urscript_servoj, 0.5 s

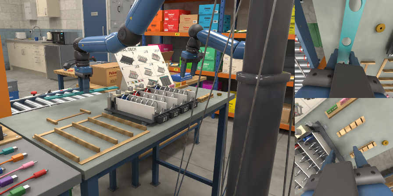R joints -27 -10 121 -6 -99 25, 385 -90 991, 22 -1 -97, 0 -100 1, 58. L joints 22 31 55 0 -87 -102, 569 417 919, -1 0 -100, -98 -18 1, 37. Torso joints 830. Base. Camera -633 744 1219, 83 -48 -27, -50 -87 1
servoj([-0.4641, -0.1719, 2.1061, -0.1086, -1.7345, 0.4314]) # right
rq_move(96) # right
servoj([0.3884, 0.5351, 0.9683, -0.0037, -1.5166, -1.7828]) # left
rq_move(155) # left
set_torso([0.830])
set_base([0.000, 0.000, 0.0000])

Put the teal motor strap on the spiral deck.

servoj([-0.4631, -0.1720, 2.1058, -0.1081, -1.7338, 0.4306]) # right
servoj([0.3674, 0.2535, 1.6271, -0.0025, -1.8966, -1.7013]) # left
rq_move(180) # left
set_base([0.000, 0.000, 0.0001])
